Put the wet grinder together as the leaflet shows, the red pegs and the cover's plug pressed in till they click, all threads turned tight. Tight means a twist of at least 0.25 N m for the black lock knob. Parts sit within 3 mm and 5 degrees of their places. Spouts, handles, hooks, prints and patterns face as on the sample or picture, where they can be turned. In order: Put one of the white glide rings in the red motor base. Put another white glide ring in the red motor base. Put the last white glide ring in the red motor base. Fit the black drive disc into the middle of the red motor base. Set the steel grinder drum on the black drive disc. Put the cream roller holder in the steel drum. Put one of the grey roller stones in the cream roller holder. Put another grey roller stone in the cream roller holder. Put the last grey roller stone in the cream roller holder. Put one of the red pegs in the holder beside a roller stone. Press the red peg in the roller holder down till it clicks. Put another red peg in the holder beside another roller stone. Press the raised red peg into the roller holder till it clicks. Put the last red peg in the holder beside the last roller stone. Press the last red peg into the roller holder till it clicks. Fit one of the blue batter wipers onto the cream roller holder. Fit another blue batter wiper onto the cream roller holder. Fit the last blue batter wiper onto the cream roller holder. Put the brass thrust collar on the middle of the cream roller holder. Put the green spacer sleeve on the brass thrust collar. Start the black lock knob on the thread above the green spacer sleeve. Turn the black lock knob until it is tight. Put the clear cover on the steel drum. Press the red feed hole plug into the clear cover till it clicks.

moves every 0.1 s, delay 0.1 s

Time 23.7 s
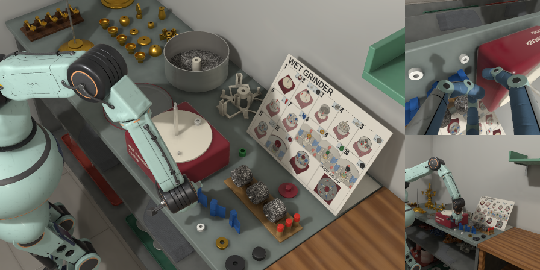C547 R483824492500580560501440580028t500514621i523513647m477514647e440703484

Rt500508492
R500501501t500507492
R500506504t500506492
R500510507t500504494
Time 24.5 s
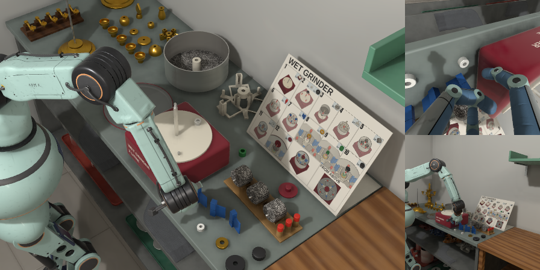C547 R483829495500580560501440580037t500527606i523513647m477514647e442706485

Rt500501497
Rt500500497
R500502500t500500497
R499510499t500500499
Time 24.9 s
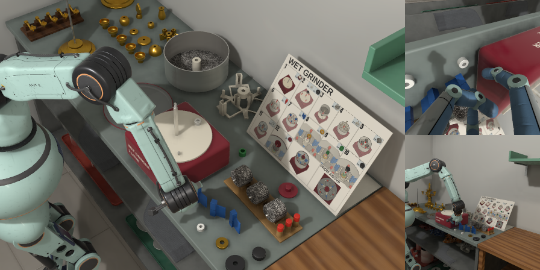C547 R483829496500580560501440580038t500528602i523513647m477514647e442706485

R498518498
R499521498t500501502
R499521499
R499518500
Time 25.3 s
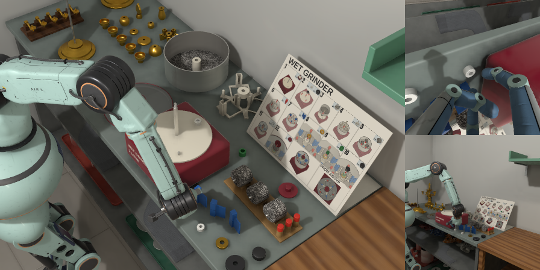C547 R483837495500580560501440580038t500528602i523513647m477514647e444711484

R500514500
R500508500
hold
Rt500500499
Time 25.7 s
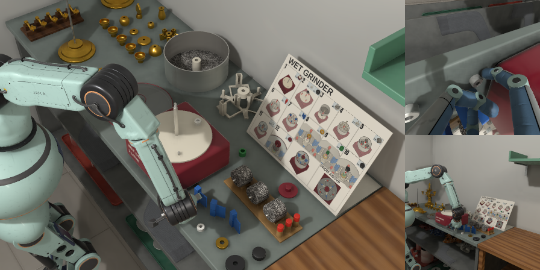C547 R483842495500580560501440580038t500529603i523513647m477514647e445716483

hold
Ri496498501m503497501
hold
Rm503498501
Ri495497500m505497500
Ri495497499m506497499
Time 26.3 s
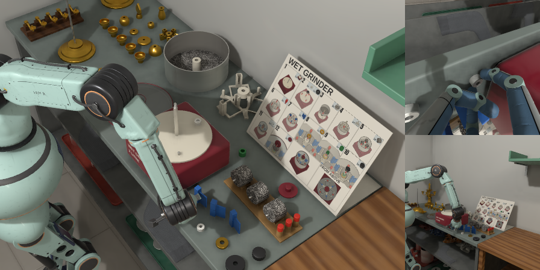C547 R483842495500580560501440580034t500529602i520511648m480511648e445716483

Ri495497499m506497499
Ri493496498m507497498
Rm508497497
Ri491497497m509497497
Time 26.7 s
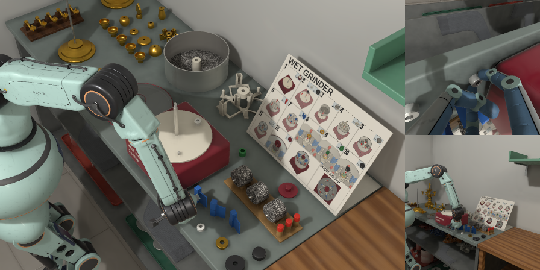C547 R483842495500580560501440580029t500529602i517509648m483509648e445716483

Ri490498496m509498496
Ri489500496m510498496
Ri489501496m510499496
hold
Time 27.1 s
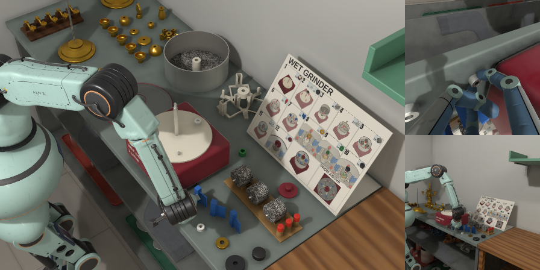C547 R483842495500580560501440580028t500529602i516508648m483509648e445716483

R500499500
R500491500
R500481500500499500500
R499468500500498500500
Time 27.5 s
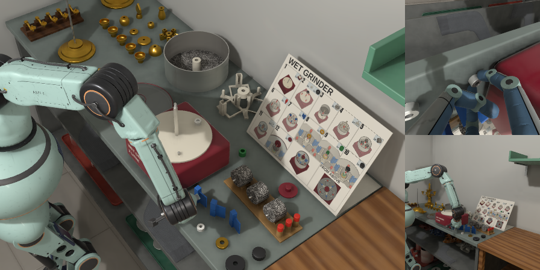C547 R483840495500580560501440580028t500529602i516509648m483509648e445715483

R499457500500497500500
R496452502500496500500
R491452505500495500500
R480457511500494500500
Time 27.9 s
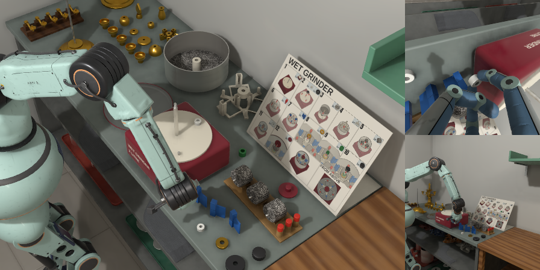C547 R482823495498580560497440580028t500529602i516509648m483509648e440701486

R470465516500494501500
R462475521501495501500
R458482524501495501500
R460486529500495501500
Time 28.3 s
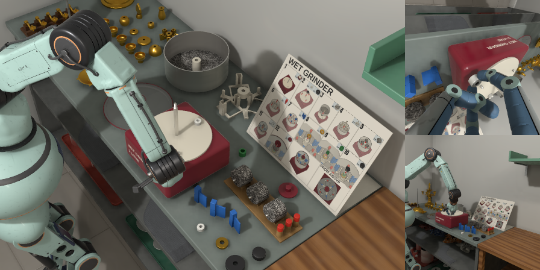C547 R470807502494580559491441580028t500529602i516509648m483509648e432685492

R465488534500495500500
R475491541501495500500
R486494548501494501500
R500497551500494501500
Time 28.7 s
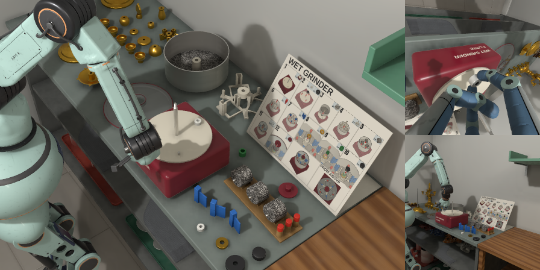C547 R455802517490580559485441579028t500529602i516509648m483509648e425674502

R510500549500495500500
R513502545501496500500
R514502540501497500500
R511502529501498500500
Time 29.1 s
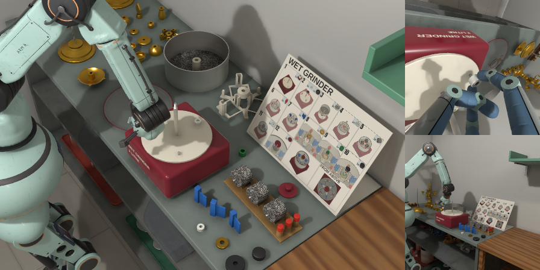C547 R457802538485580557479441578028t500529602i516509647m483509648e427674515

R506501518
R503500508
hold
hold
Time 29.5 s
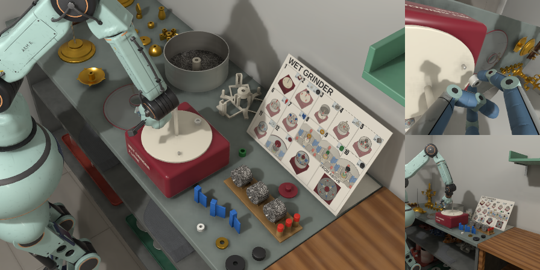C547 R461802547483580557478440577028t500529602i516509647m483509648e429675520

hold
R500510498
R500519497501500499500
R501518498
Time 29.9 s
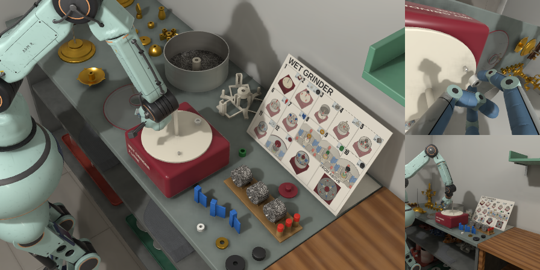C547 R460805547484580558478440577028t500529602i516509647m483509648e430676519

R501514499
R500511499
R500509500
R500506500
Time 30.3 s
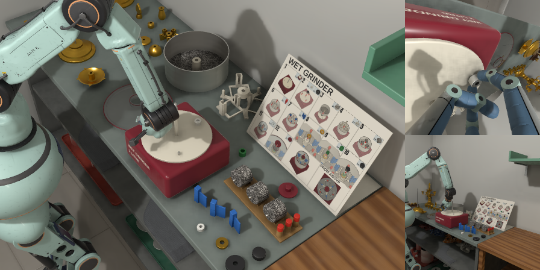C547 R461811546484580558477439576028t500529602i515509648m483509648e434681518

hold
hold
hold
Ri504502499m496502499
hold
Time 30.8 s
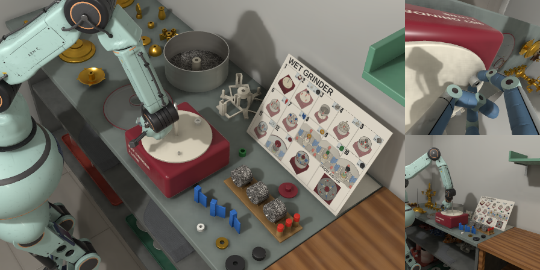C547 R461812546484580558477440576029t500529602i516510648m482510648e435682518

hold
Ri505503500m495503500
Rm497502500
Rm499501500
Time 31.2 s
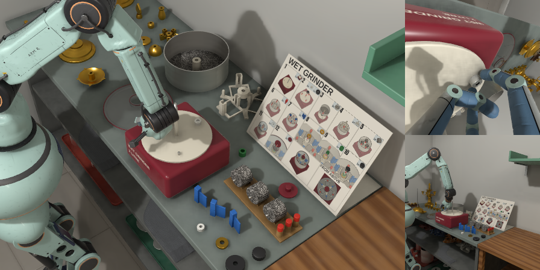C547 R461812546484580558477440576036t500529602i521512647m477513647e435682518

hold
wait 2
R500494500
R500487500
R499481500
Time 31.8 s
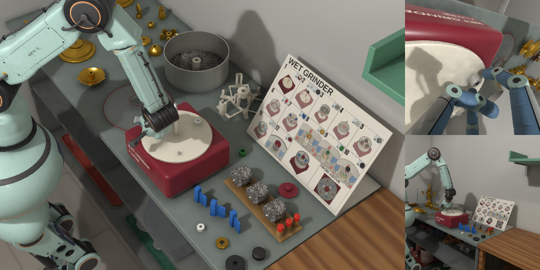C547 R461811546484580558477440576038t500529602i523514647m477513647e435681518

R499478500
R500481500
R500487500
R500493500
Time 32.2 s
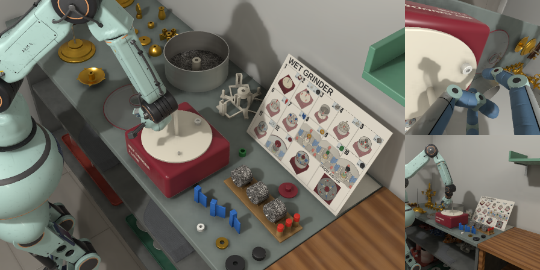C547 R461802546485580558477440577038t500529602i523514647m477513647e429675519

hold
hold
hold
R495500493499500500500t500488520i496497500m504498500
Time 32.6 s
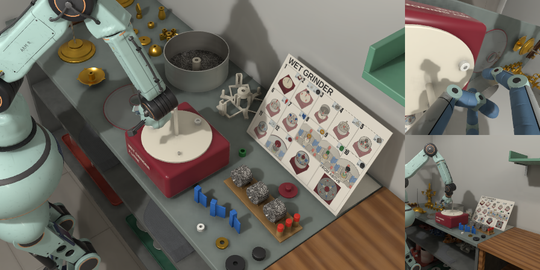C547 R461801546484580558477440576038t500529602i523514647m477513647e428674519

R489499485497501500500t500453543
R484498474494503500500t500453539i497498500
R482498465492504500500t500467520
R486500457490505500500t500488505
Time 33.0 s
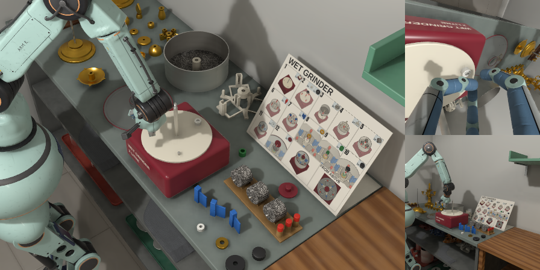C547 R457800540486582555479443580019t500492641i519511647m480511647e425672517

R494503453488505500500t500496501
R506506453488506500500
R517509456488506500500t500498501
R527511460489505500500
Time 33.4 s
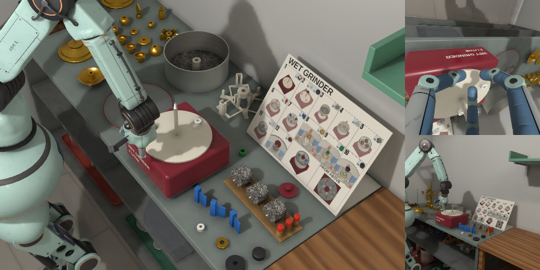C547 R454801520490590543486456589027t500479646i519511647m481511647e420669511

R533511464490505499500
R537512466490505499500
R537512467491505499500
R537512468491505499500
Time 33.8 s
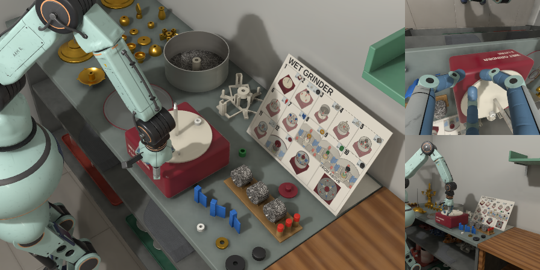C547 R467806503493595530493470595028t500478647i519511647m481511647e426674506

R537512468491505498500
R537512468490505498500
R537513468490505498500
R536516470491505498500
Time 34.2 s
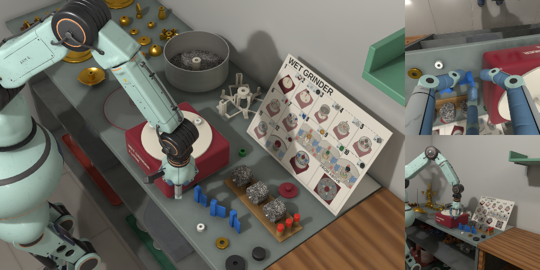C547 R483812488496598517500483598028t500478647i519511647m481511647e434683501

R532520473491505498500
R521528483491505498500
R509534494492504498500
R503529499
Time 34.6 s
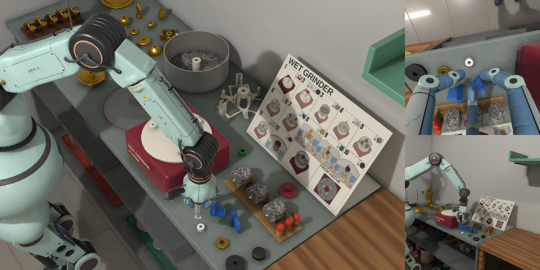C547 R496821477499600505507495600028t500478647i519511647m481511647e441695498

R500519500498501499500
R500509501
hold
hold
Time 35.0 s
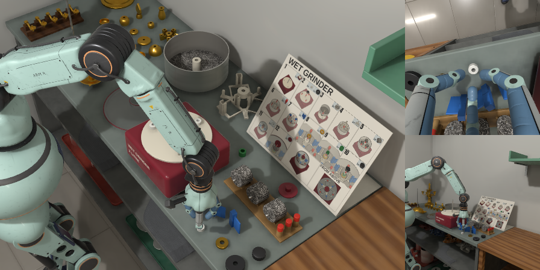C547 R496830476500600500509500600028t500478647i519511647m481511647e444700498

hold
R499508500
R499516500
R499518501
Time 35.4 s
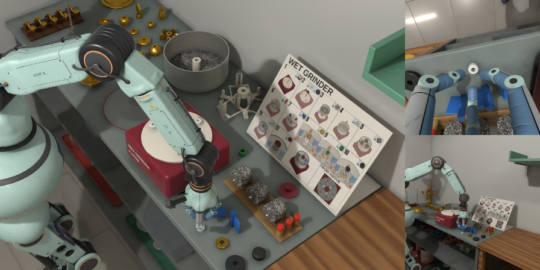C547 R496831476500600500509500600028t500478647i519511647m481511647e445701498

R499517501
R500515500
R500512500
R500506500
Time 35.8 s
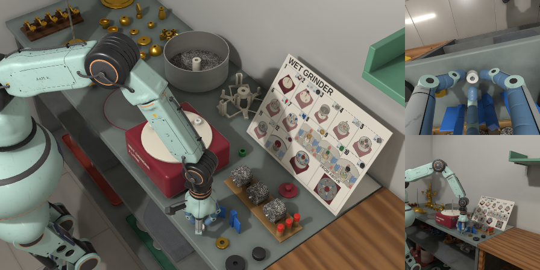C547 R496839477500600500509500600028t500478647i519511647m481511647e447706498

hold
hold
Rt500506500i495497500m505497500
hold
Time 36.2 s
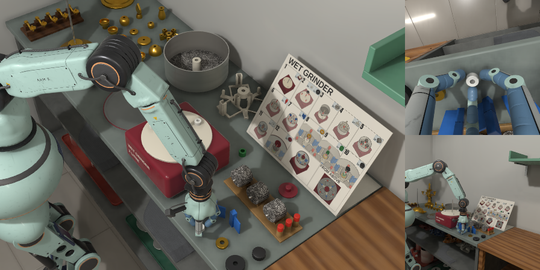C547 R496840477500600500509500600028t500478647i519511647m481511647e448707497

Rt500506500i495497500m505497500
Rt500506500i495497500m506497500
Rt500504498i495497497m505497497
Rt500508495i489494493m511493493
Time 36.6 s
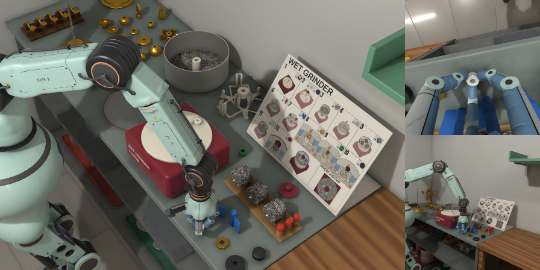C547 R496840477500600500509500600018t500484648i515509648m485509648e448707497

Rt500513492i483490489m517490488
Rm517490490
Ri484491491
hold
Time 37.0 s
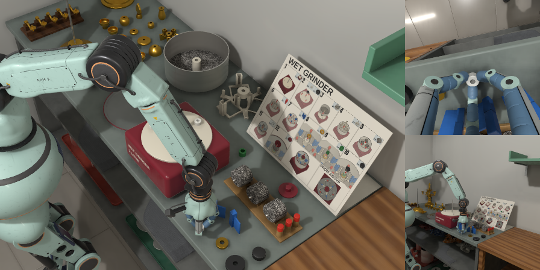C547 R496840477500600500509500600016t500485646i514508646m486508646e448707497

hold
R499491503500499500500
R497481507500498500500
R494471517500497500500
R490465526500495500500
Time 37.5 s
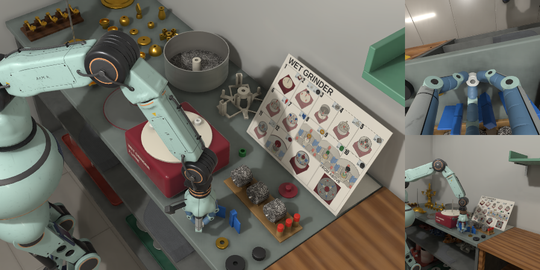C547 R495836478500600500508500600016t500485646i514508646m486508646e446704499

R488461531500494500500
R488460532500493501500
R488459533500493501500
R487459533500493501500
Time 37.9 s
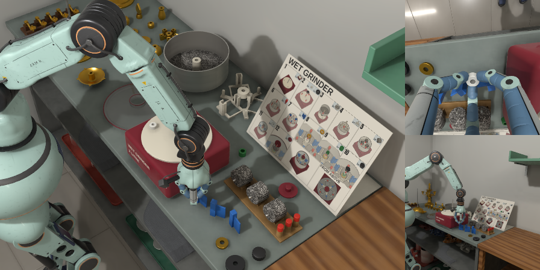C547 R491820491501600500499500600016t500485646i514508646m486508646e439688508

R486463535500493501500
R486468538501493501500
R486478540501493500500
R486488540501493500500
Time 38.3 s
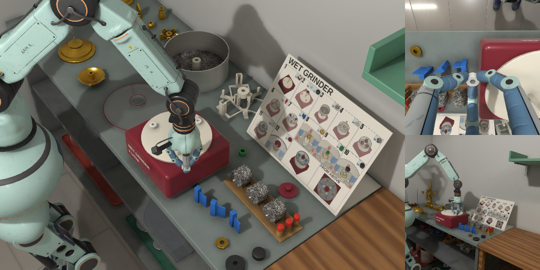C547 R485803506500600500488500599016t500485646i514508646m486508646e428675518

R489497531500495501500
R493501520
R496501509501499501500
hold
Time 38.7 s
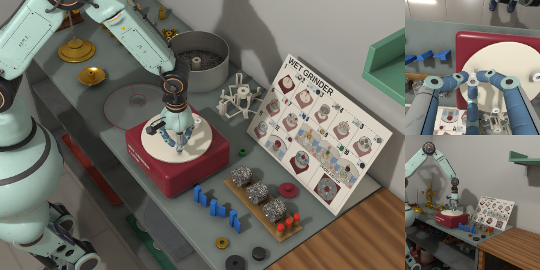C547 R480801520500600499481501598016t500485646i514508646m486508646e424671525

R500500500
hold
R501502500
R501507501
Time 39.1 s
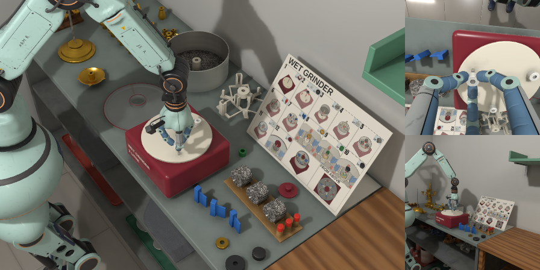C547 R480801521499600500481500598016t500485646i514508646m486508646e424671525

R501513502
R502515502500500499500
R502514502
R500511501
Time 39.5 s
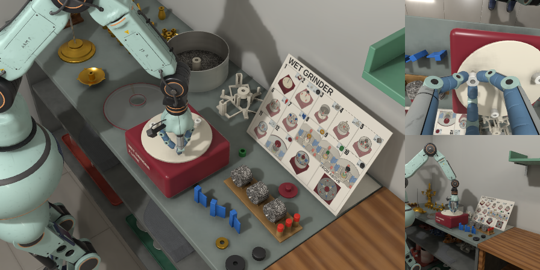C547 R481805521500600500481500598016t500485646i514508646m486508646e427673525

R500508500
R500508500
R500507500
R500504500
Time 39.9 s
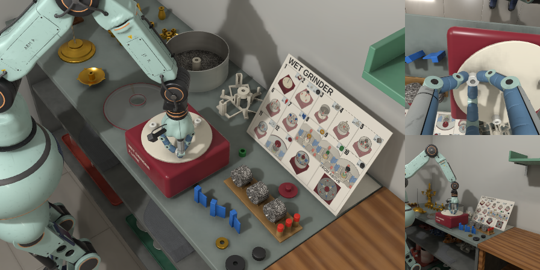C547 R481810522500600500481500598016t500485646i514508646m486508646e429676525

hold
R500500500
hold
Rt500509496i487494494m512492494
Rt500503499i495498498m504497498
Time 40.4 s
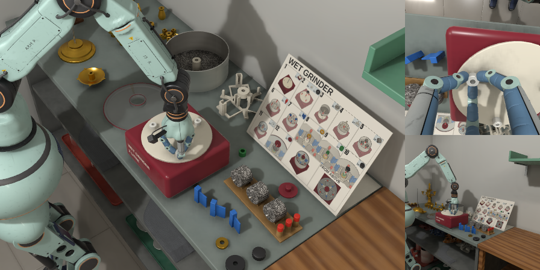C547 R481811522500600500481500598016t500485646i514508646m486508646e430676525

Rt500499500i501500500m499500500
Rt500497500i503501500m498502500
Rt500495500i504502500m496502500
Rt500483499i515509499m485509499
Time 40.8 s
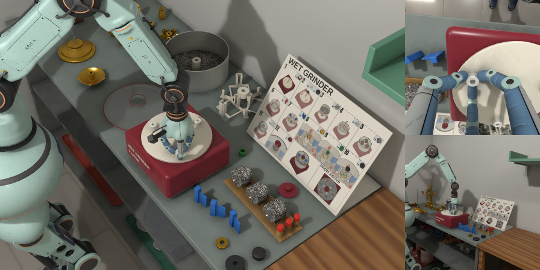C547 R481811522500600500481500598020t500482647i516509647m484509647e430676525

Rt500480500i518510500m482510500
Ri514508500m486508500
Ri507504500
hold
